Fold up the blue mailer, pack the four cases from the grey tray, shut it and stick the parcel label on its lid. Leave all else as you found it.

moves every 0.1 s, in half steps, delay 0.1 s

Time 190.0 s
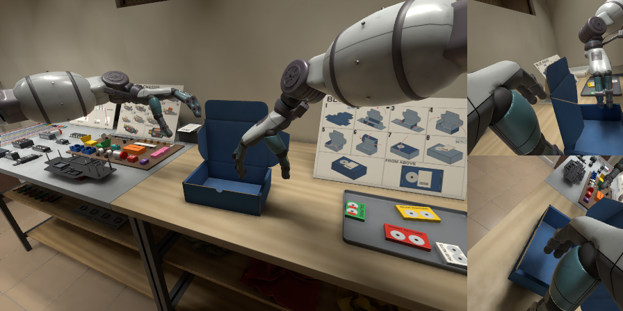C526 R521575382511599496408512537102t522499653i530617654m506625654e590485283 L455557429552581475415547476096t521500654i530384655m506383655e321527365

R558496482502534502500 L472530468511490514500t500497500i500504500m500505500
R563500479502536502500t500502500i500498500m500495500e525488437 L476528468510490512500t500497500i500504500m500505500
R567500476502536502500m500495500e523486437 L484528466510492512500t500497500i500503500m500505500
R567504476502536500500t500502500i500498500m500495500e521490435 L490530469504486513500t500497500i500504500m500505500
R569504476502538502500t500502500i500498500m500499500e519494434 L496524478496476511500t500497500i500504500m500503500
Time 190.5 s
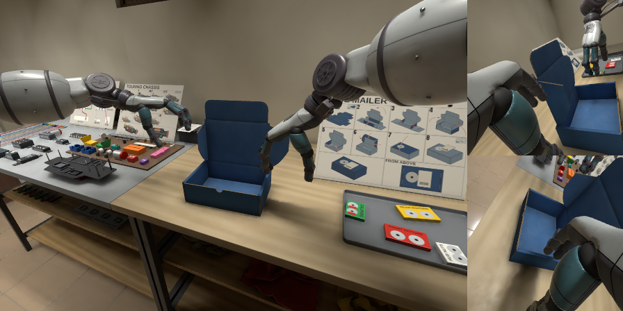C526 R536574377509600495422510562095t522501653i530615654m506617654e596483269 L450563422545588486413540473085t521496654i530389655m506391655e311522360

R569502476502538502500t500508501i499494501m500499500e515492434 L501516484489470506500t500497500i500504500m500502500
R566504474502536502500t499501500i500499500m500497500e513494437 L505518483485466507500t500497500
R564504472502536500500t500502500i500498500m500499500 L505516485485464507500t500497500i500502500m500502500
R563506468502536500500t500506500i500495500m500497500 L507518484485466507500t500497500
R563502468504536499500t500501500i500499500 L512516486485466507500t500497500i500502500m500502500
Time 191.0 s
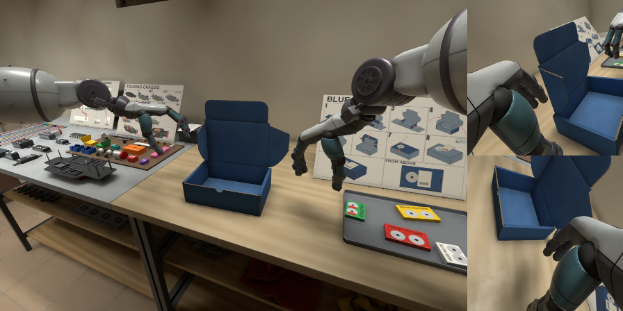C526 R554574370506600495448508585087t522505653i530611655m506614655e600481252 L450568417542590489422530445077t522492654i530394655m506394655e306514359

R563500466502536502500t500502500i500498500 L514516485485466507500t500500499i500501500m500501500
R563502464502536502500t500505500i500496500m500497500 L516516485485464507500t500491500i500506500m500504500
R563502464502536500500t500499500i500501500e504496440 L516516485485464507500t499500500i500501500m500501500
R562502462502536500500t499500500i500499500m500499500e502496441 L516516485485464507500t500498500i500501500m500502500
R560502463502536500500t500497500i500502500m500498500e500500441 L514516485487464506500
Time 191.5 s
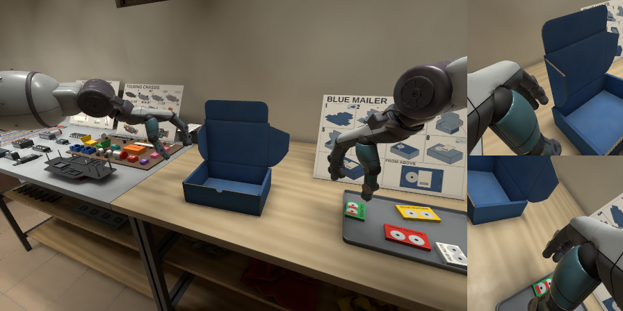C526 R573574360503600496483505598080t521509654i530608655m506610655e601481232 L454572412540591489445514418070t521487653i530398655m506397655e309521359

R560502463504536499500t500500499i500499500m500497500e498502441 L516514487487466506500t500501500
R560504463502536502500t500503500i500498500m500499500 L516516485485466509500t500495500i500504500m500502500
R562504462502536502500t500500499i500499500m500499500 L517518483485466509500t500499500i500501500
R563502464502536500500t500503500i500499500m500499500 L518516485485464509500t500497500i500501500
R560500463502536500500t500508500i500495500m500496500 L512514488487472506500t500499500
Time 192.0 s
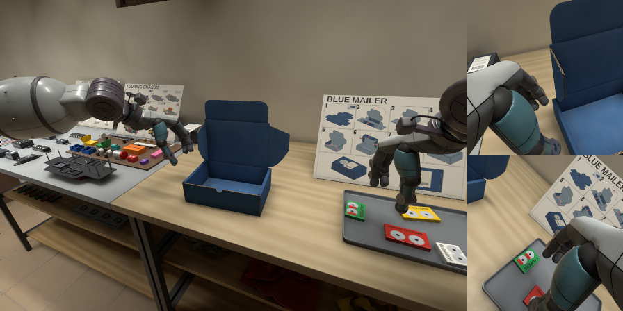C526 R589574351500600498516502599077t521510653i530606655m506608655e600482218 L458575409538592489473500404065t521485653i530399655m506399655e317530361

R560500463502538500500t500501500i500498500m500497500
R557502465502534500500t500502500i500499500m500499500
R547502469502528500500t500497500m500499500 L500502500
R533500480502520500500
R517502491
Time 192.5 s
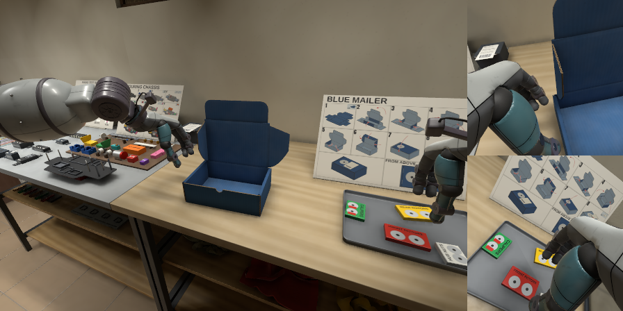C526 R603574342499600501543500590072t521512653i530604655m506605655e599483209 L459576408538592489479497402064t521484653i530399655m506399655e320532362

hold
R500502500
hold
hold
L500500498
L499498496
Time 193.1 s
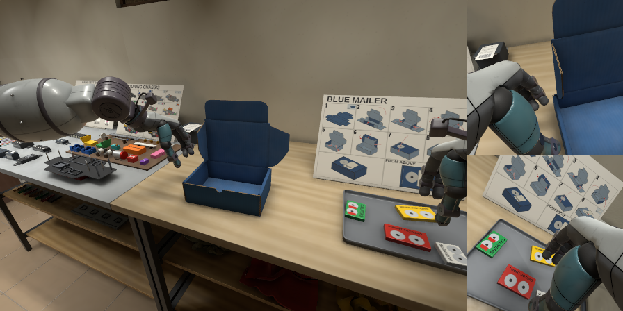C526 R603574342500600500544500590072t521512653i530604655m506605655e599483208 L459576408538592489479497402064t521484653i530399655m506399655e320532362

L499498494
hold
hold
hold
R497522507
R494544513500502500500
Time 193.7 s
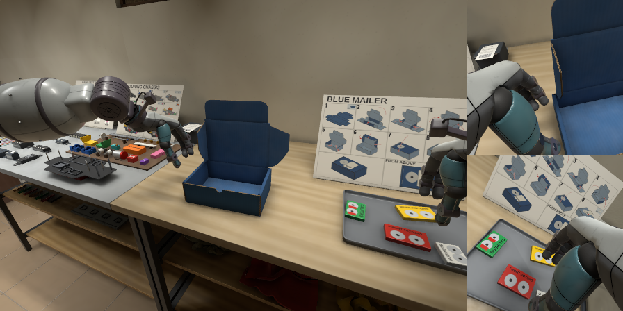C526 R603574342500600500544500590072t521512653i530604655m506605655e599483208 L459576407538592489479497402064t521484653i530399655m506399655e319532361

R491568520e508508543
R490578524502500498500e507512552
R491574520502500498500e506514544
R492562514
R495548507
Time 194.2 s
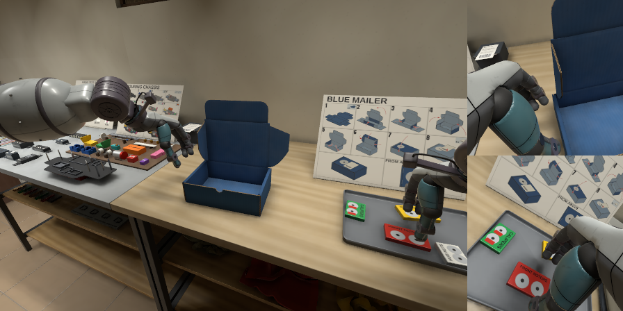C526 R601592348500600501544499590072t521512653i530604655m506605655e601487221 L459576407538592489479497402064t521484653i530399655m506399655e319532361

R498536502
R500532500
R500532500
R500520500
hold
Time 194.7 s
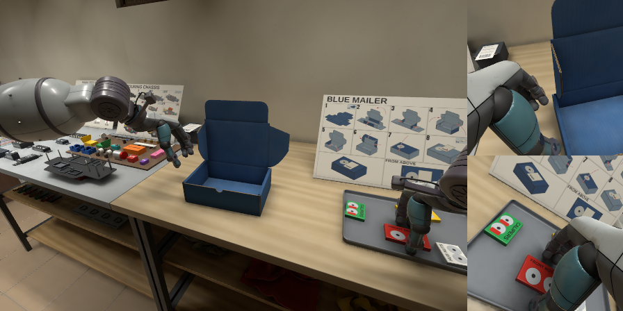C526 R601601348500600501544499590072t521512653i530604655m506605654e601490224 L459576407538592489479497402064t521484653i530399655m506399655e319532361

R500508498t500501500
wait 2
R500506500
R500504500t500503500i500499500m500498500
Rt500506500i500495500m500495500
hold
Ri500495500m500495500
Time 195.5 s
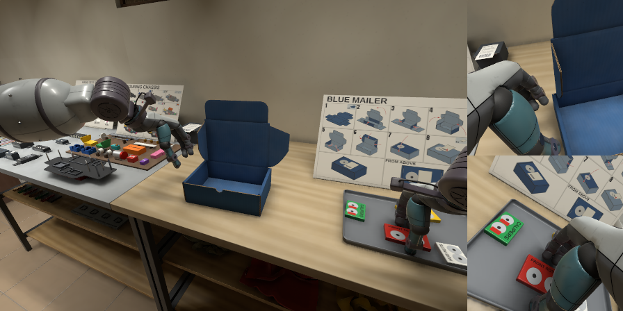C526 R601601348500600501544499590068t521513653i530602655m506602654e601490224 L459576407538592489479497402064t521484653i530399655m506399655e319532361

Rt500505500i500495500m500495500
Ri500495500m500495500
Rt500505500i500495500m500495500
R500504498i500495500m500495500
Rt500505500i500495500m500495500
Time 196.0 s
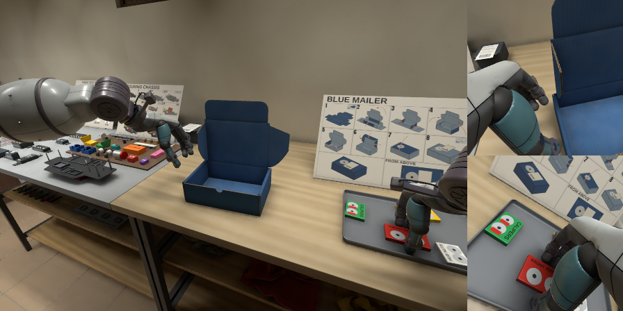C526 R600601348500600501544499590057t521518653i530596655m506593654e601490224 L459576407538592489479497402064t521484653i530399655m506399655e319532361

Ri500495500m500495500
Rt500505500i500495500m500495500
Ri500494500m500495500
Rt501500500i500494500m500501500
Ri500494500
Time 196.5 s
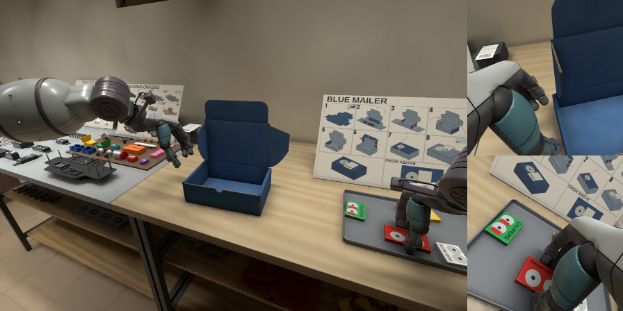C526 R600601348500600501544499590050t521519653i530590655m506588655e601490224 L459576407538592489479497402064t521484653i530399655m506399655e319532361

Ri500497500
Rt500506499i500497499m500497499
Rt500508500i500497499
R500510498t500507500
R502514500m500498500
R502520498
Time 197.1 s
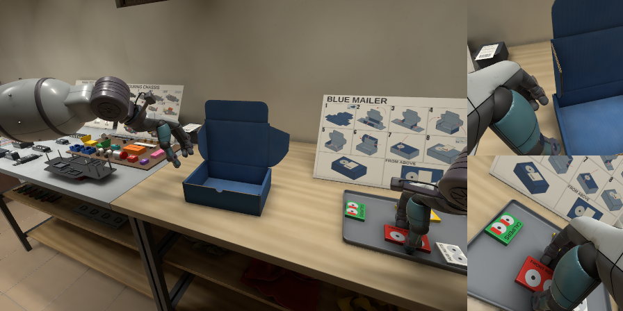C526 R600601348500600501544499590048t521520653i530589655m506589654e601490224 L459576407538592489479497402064t521484653i530399655m506399655e319532361

R502522498
R502506498
R502486498
R502464500
R500440502
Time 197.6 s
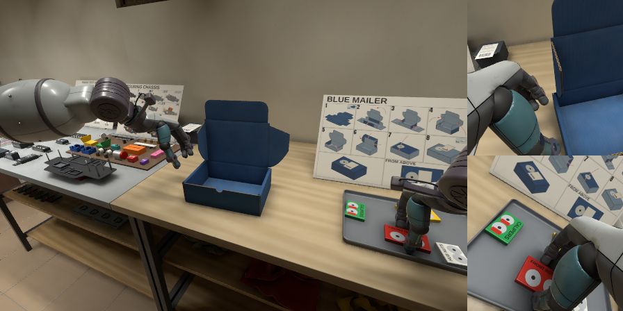C526 R600600348500600501545499590048t521520653i530589655m506589655e601490224 L459577407538592488479496402064t521484653i530399655m506399655e319532361

R496424501t501505499i500496499e498474478
R492416501e498472478
R481428509500496500500
R468454516500488500500i500497500
R461472521498478500500
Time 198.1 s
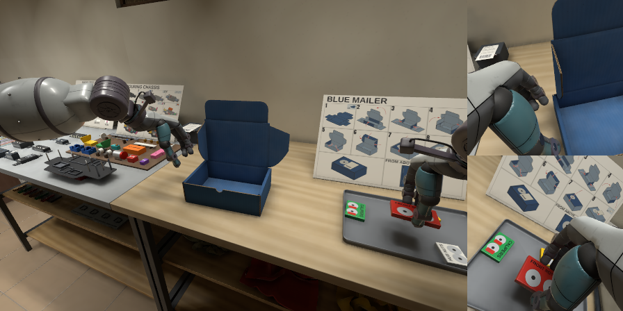C526 R598580349501600502543498590048t521520653i530589654m506589655e600484218 L459576407538592489479497402064t521484653i530399655m506399655e319532361

R456482524498468500500
R450490525500462502500
R444494526500462502500
R440496527500462502500e503490538
R438498529498462500500
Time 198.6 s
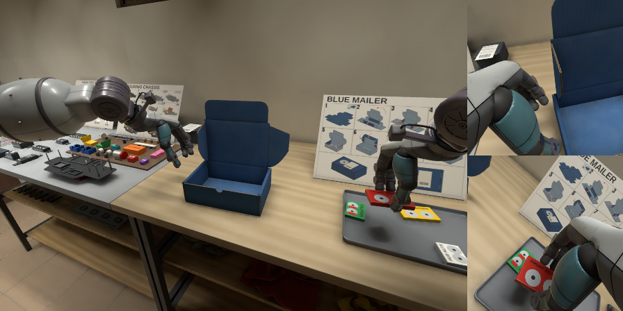C526 R585576356500600501513499599048t522520653i530589655m506589655e601482224 L459576407538592489479497402064t521484653i530399655m506399655e319532361

R439498531500462500500
R437498532500462502500
R438498529498462502500
R439496531498462502500
R439498531500464502500e498494555
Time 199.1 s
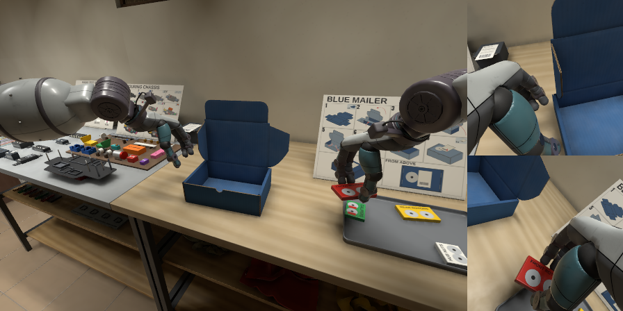C526 R568576364500600500478500597048t522520653i530589655m506589655e601481237 L459576407538592489479497402064t521484653i530399655m506399655e319532361

R437498532500464500500
R436498530500462500500
R436500530498462500500t499505499i500496499
R438500529498462502500
R436498530500462502500e490508561
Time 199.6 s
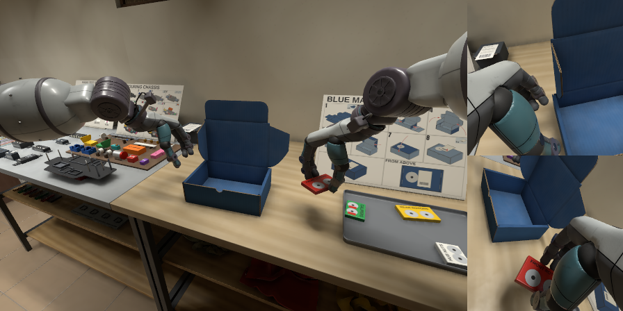C526 R552575371500600500449500586048t521520653i530589655m506589655e600481249 L459576407538592489479497402064t521484653i530399655m506399655e319532361

R430502531500464500500e488508567
R419502535500464500500e483512574
R413502536500462500500e478516579
R409504537500462500500e472516584
R409506537500464500500e469518587
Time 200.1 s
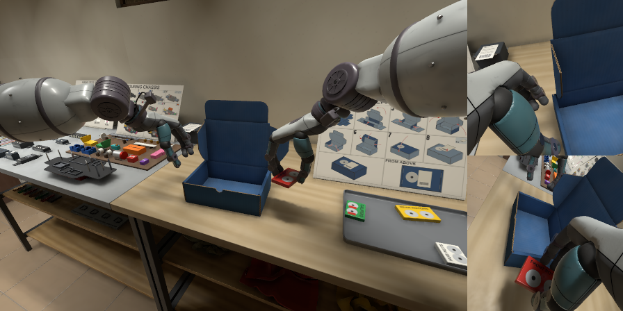C526 R530575381500600500420500560048t520520653i530588654m506589655e594485272 L459576407538592489479497402064t521484653i530399655m506399655e319532361

R409508537500464502500e464520586
R415514535500464502500
R423526536500468500500
R444554536500482500500
R462574537500494502500t501506500e465546553
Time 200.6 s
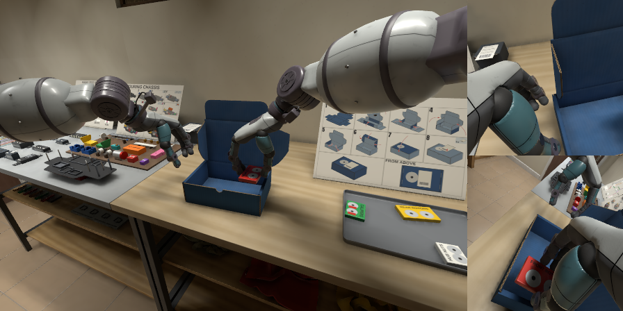C526 R507580390500600500406500533048t520520653i530588654m506589655e584493293 L459576407538592489479497402064t521484653i530399655m506399655e319532361

R479574528e472540536
R487558519e480534522
R495542509e487524508
R498538500e492522503
R500532500e496518503
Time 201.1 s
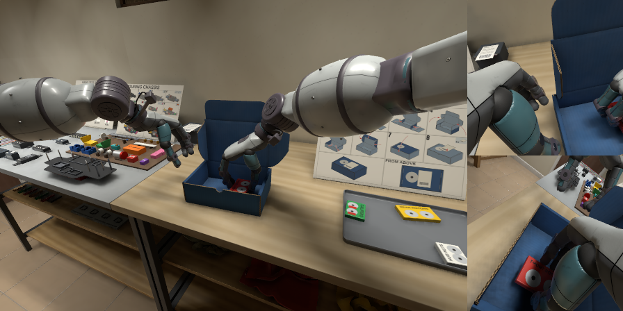C526 R503595396499600499405499532048t521520653i530589654m506589655e579501299 L459576407538592489479497402064t521484653i530399655m506399655e319532361

R500530500e496518503
R500520500e498510500
L500498502
hold
hold
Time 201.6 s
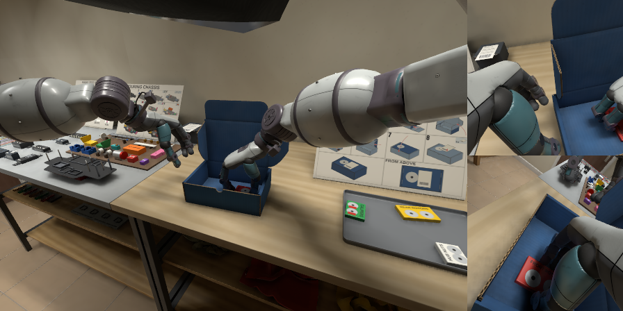C526 R503601396499600500405499532048t521520653i530589654m506588654e578504300 L459576407538592489479497402064t521484653i530399655m506399655e319532361

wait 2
Rt501504500i500498500
Rt500501500i500499500m500499500
Rt500499500i500501500m500501500
hold
Rt500499500i500501500m500501500
Rt500499500i500501500m500502500
Rt500497500i500504500m500504500
Rt500493500i500510500m500509500
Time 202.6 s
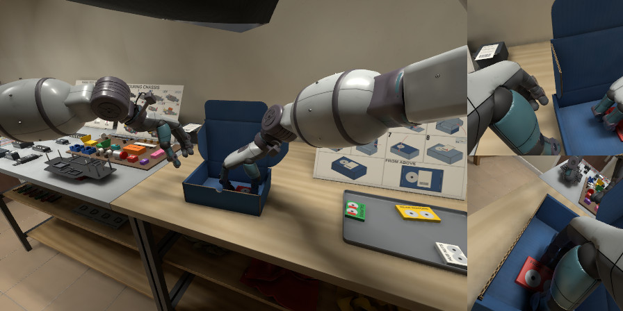C526 R503601396499600500405499532051t521518653i530590655m506590655e578504300 L459576407538592489479497402064t521484653i530399655m506399655e319532361

Rt500492500i500512500m500509500
Rt500496500i500511500m500508500
Rt501501500i500503500m500506500
Rt501504500i500498500
R500496500
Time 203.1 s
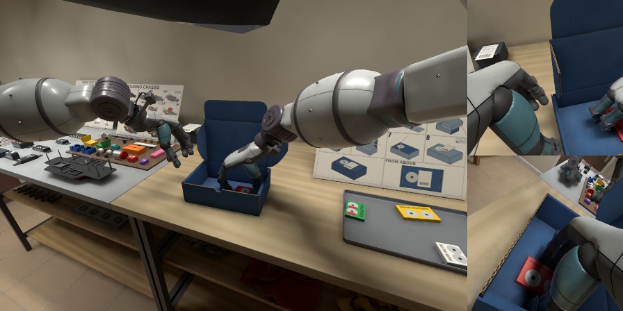C526 R503601396499600500405499532070t521512653i530603655m506601654e578504300 L459576407538592489479497402064t521484653i530399655m506399655e319532361

R502474500t500503500
R504446497m500501500
R510420486t500501500e523450480
R519412470t500499500i500502500e531442468
R540414462500500498500t500497500i500503500
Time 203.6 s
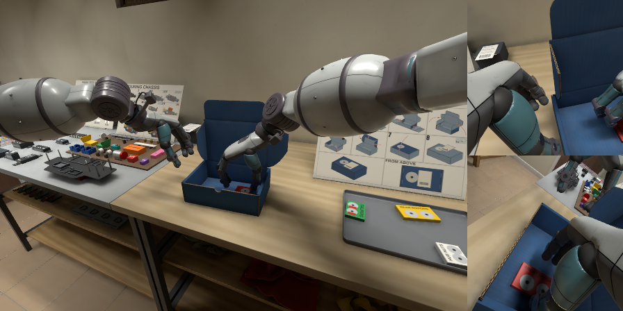C526 R504588394499600500405499532066t522516653i530601655m506603654e583495295 L459576407538592489479497402064t521484653i530399655m506399655e319532361

R555432458498502498500i500502500
R576458460t500496500i500503500m500502500e535478435
R593482461498502500500t500498500i500501500m500501500e533490433
R601494462t500496500i500504500m500503500e530498432
R601498462498502500500t500499500i500501500m500501500e527500434
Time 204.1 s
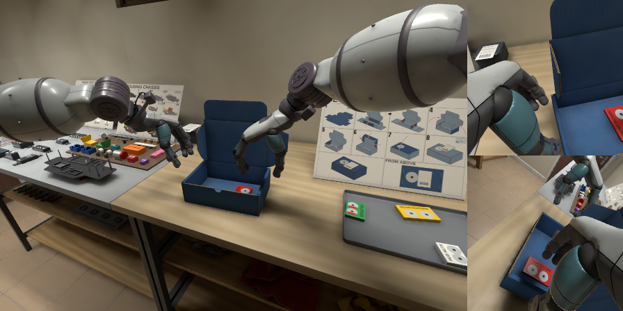C526 R520576384500600500406500534072t521512653i530604655m506605654e590489281 L459576407538592489479497402064t521484653i530399655m506399655e319532361

R600494468498504500500t500496500i500504500m500504500e522498439
R601496472t500499500i500501500m500501500e517498446
R603498475500498500500t500496500i500504500m500504500e513500459
R605500483500494500500t500498500i500501500m500501500e509502470
R606500489498494498500t500496500i500504500m500504500e503504483
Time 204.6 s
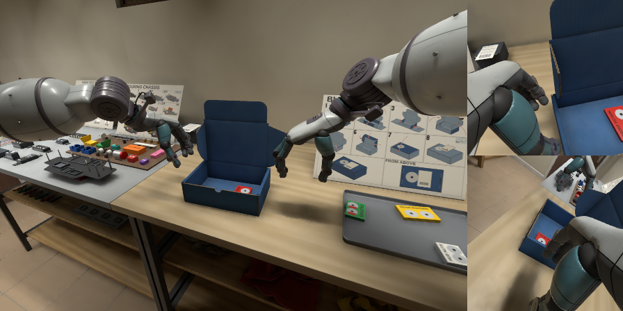C526 R547575376500600500406499535079t521508653i530608655m506608654e596489266 L459576407538592489479497402064t521484653i530399655m506399655e319532361

R606498493498494498500t500499500i500501500m500501500e501502494
R605498496500492500500t500496500i500504500m500504500e500502500
R605500496500492498500t500498500i500501500m500501500e497504509
R605498497500494498500t500495500i500504500m500504500e496504513
R605496497500494498500t500498500i500502500m500502500e494504521
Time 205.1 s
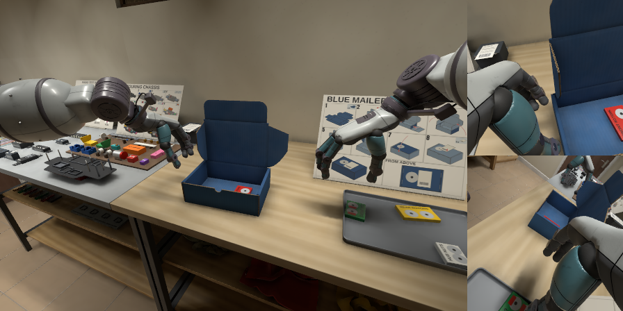C526 R576575374499600500404499528087t521504653i530612655m506612654e597491264 L459576407538592489479497402064t521484653i530399655m506399655e319532361

R605504496498492498500t500496500i500504500m500505500e493508528
R605498497500492498500t500498500i500502500m500502500e490506534
R605498497500494498500t500496500i500504500m500504500e487506543
R608496499499494496500t500498500i500502500m500502500e481506552
R603500498497492496500t500497500i500504500m500504500e473512568
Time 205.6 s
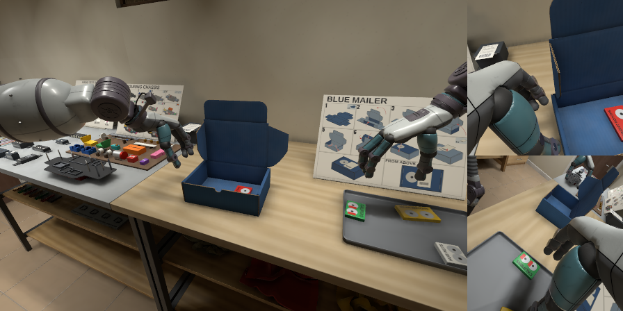C526 R607574372499600501402498522098t521498653i530617655m505617654e593493274 L459576407538592489479497402064t521484653i530399655m506399655e319532361

R595500499497494496500i500502500m500502500e467514577
R575496501499496496500t500498500i500502500m500502500e466510573
R551498501499496496500e467508563
R526500499e478506538
Re493502516
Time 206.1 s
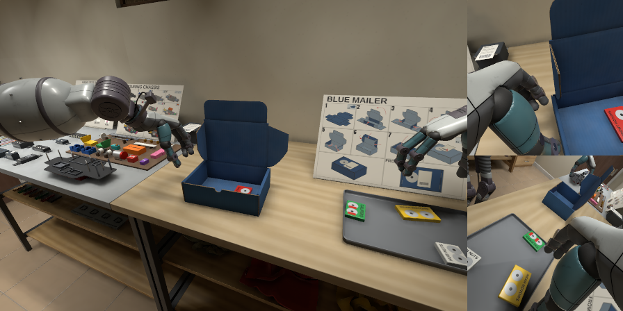C526 R626574372499600501401499517104t521496653i530620655m505620654e586496288 L459576407538592489479497402064t521484653i530399655m506399655e319532361

hold
hold
hold
hold
R498500502
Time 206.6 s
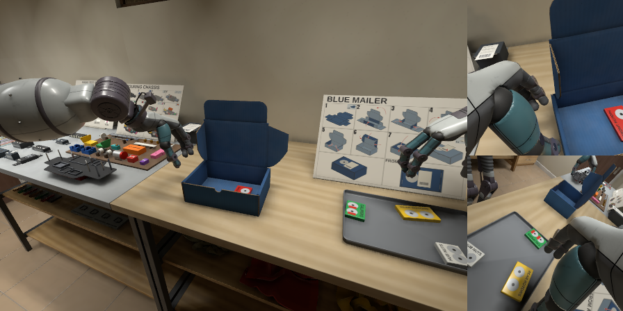C526 R627574371500600500401500517104t521495653i530620655m505620654e585496290 L459576407538592489479497402064t521484653i530399655m506399655e319532361

R498498502
hold
R500500502
hold
hold
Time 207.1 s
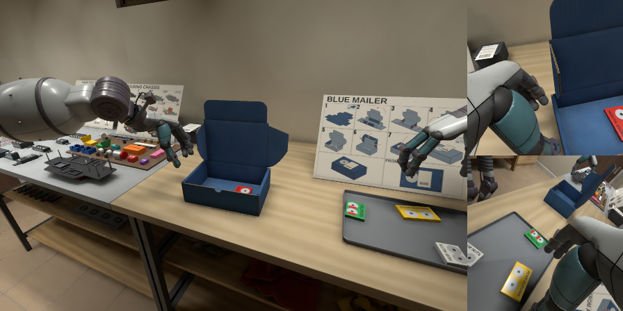C526 R627574372500600500401500517104t521495653i530620655m505620654e585496291 L459576407538592489479497402064t521484653i530399655m506399655e319532361

R495520495
R488544488
R482570481500500502500
R482578481
R483574483500500502500
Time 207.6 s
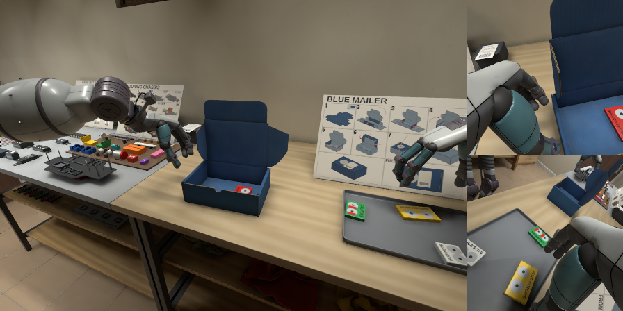C526 R624582370500600500401500517104t521495653i530620655m505620654e586500287 L459576407538592489479497402064t521484653i530399655m506399655e319532361

R486560488
R491544494
R495536497e492516512
R498534498e489514518
R500532500e485518519
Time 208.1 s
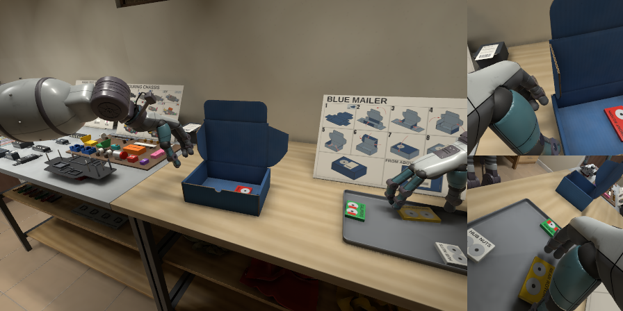C526 R621597367499600500401499517104t521495653i530620655m505620654e585507286 L459576407538592489479497402064t521484653i530399655m506399655e319532361

R500520500e492514512
Re499504504
Rm500501500
hold
hold
hold
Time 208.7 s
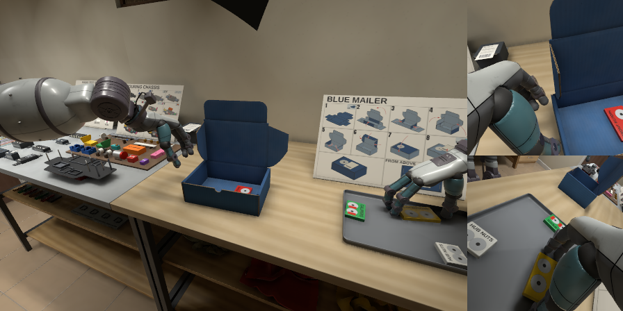C526 R621602367499600500401499517105t521495653i530620655m506621654e583510289 L459576407538592489479497402064t521484653i530399655m506399655e319532361

R502500500
hold
R502500500m501500501
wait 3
R500504500
R500508500
hold
hold
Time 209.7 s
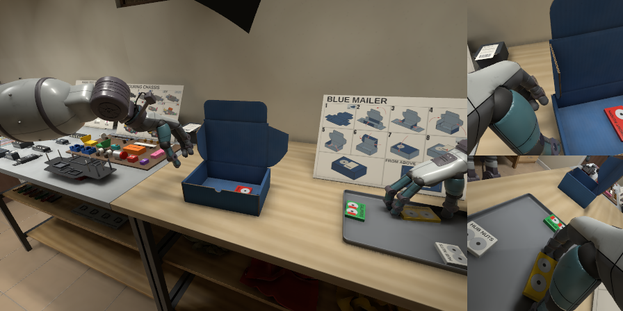C526 R622602367498600500401498517105t521495653i530620655m506621655e582510289 L459576407538592489479497402064t521484653i530399655m506399655e319532361

R500508500m499500500
hold
hold
R500504500
R500502500t501502500i500499500m500498500
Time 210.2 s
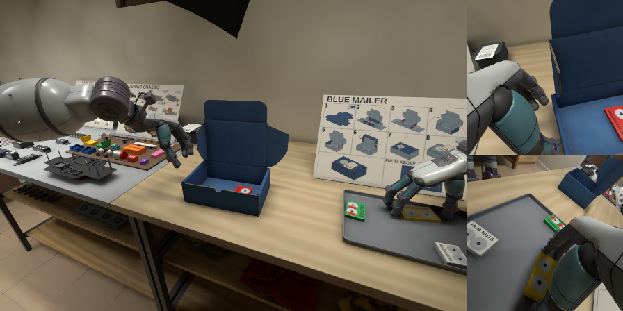C526 R621602367498600501401498517105t521495653i530620655m506621654e582511289 L459576407538592489479497402064t521484653i530399655m506399655e319532361

Rt501505500i500496500m500495500
hold
R502500500t500505500i500496500m500494500
Rt500505500i500496500m500494500
Rt500505500i500496500m500494500
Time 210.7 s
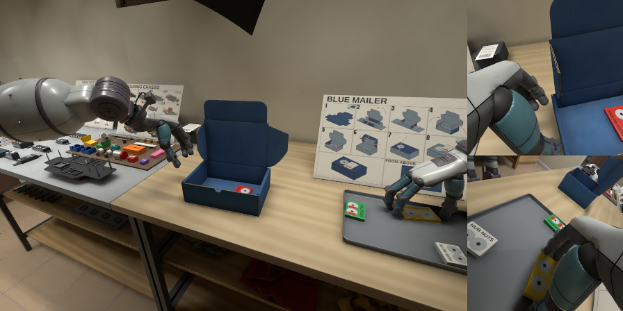C526 R621602367498600500401498517095t522501653i530616655m505617654e583510289 L459576407538592489479497402064t521484653i530399655m506399655e319532361

Rt500505500i500496500m500495501
Rt500505500i500496500m500495501
Rt500505500i500496500m500495500
Rt500499500i500496500m500495500
Rt500502500i500499500m500499500
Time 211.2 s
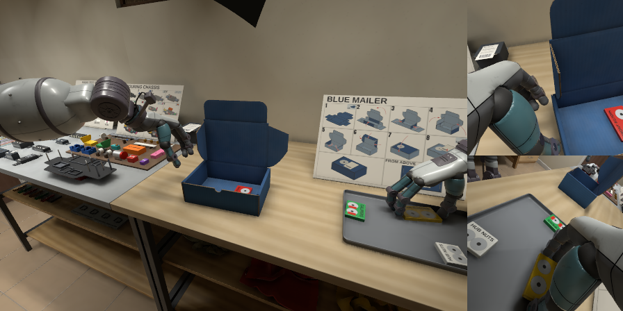C526 R621601367499600500401499517083t522507653i530610655m506610655e583510288 L459576407538592489479497402064t521484653i530399655m506399655e319532361

Rt500505500i500499500
R502504500t500507500
R500508500i500498500m500499500
R500514500i500497500m500498500
R500518500
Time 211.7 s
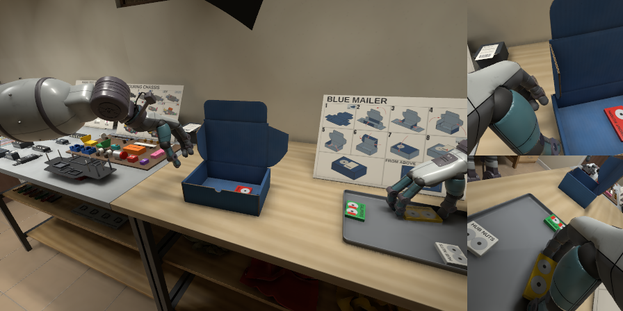C526 R622602367499600500401499517082t522508653i530610655m506610654e583510289 L459576407538592489479497402064t521484653i530399655m506399655e319532361

hold
R500504500
R500482500
R500460502
R500440502
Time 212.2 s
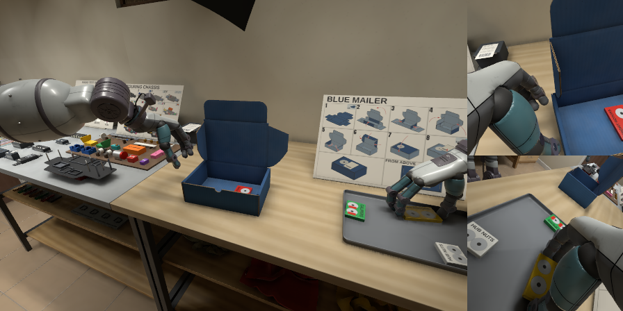C526 R621601367499600500401499517082t522508653i530609654m505610654e584510287 L459577407538592488479496402064t521484653i530399655m506399655e319532361

R496424499e525452471
R486416499e530446462
R458422503e533448445
R424446507500502502500e532462439
R402470509e525476445
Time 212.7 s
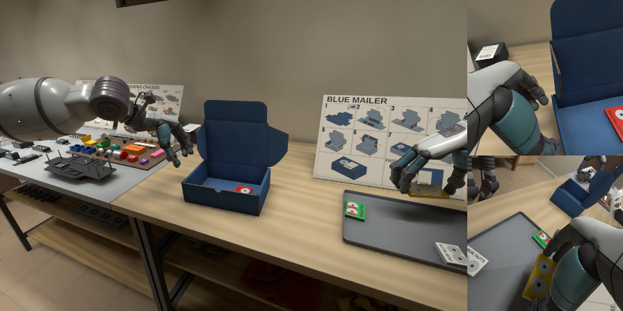C526 R618581368500600500401500517082t522508653i530609654m505610654e591497277 L459576407538592489479497402064t521484653i530399655m506399655e319531361

R394484511500504502500e519484456
R391494513e512490467
R389498514500504502500e508494478
R389496514e505494485
R389494514500502502500e503494491
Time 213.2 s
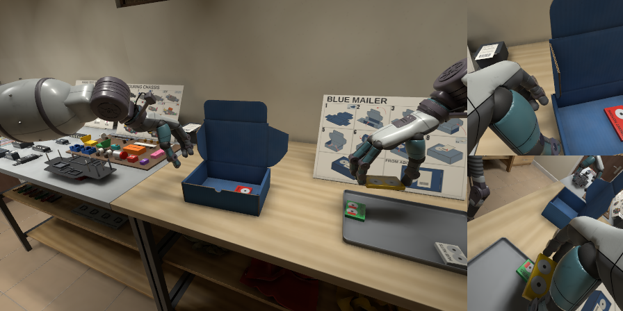C526 R588576371500600500402500520082t522508653i530609654m505610654e596491265 L459576407538592489479497402064t521484653i530399655m506399655e319532361

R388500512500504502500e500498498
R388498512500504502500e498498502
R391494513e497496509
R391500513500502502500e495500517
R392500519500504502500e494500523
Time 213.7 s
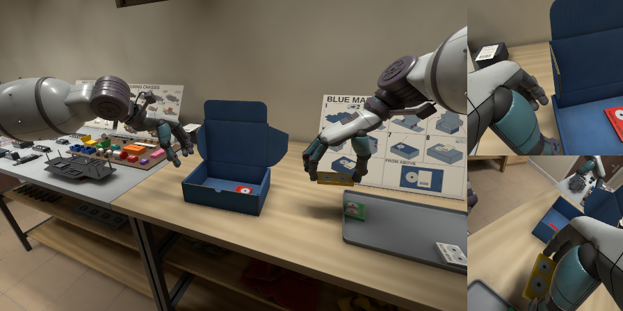C526 R561575374500600500402501522082t522508653i530609654m505610654e596490266 L459576407538592489479497402064t521484653i530399655m506399655e319532361

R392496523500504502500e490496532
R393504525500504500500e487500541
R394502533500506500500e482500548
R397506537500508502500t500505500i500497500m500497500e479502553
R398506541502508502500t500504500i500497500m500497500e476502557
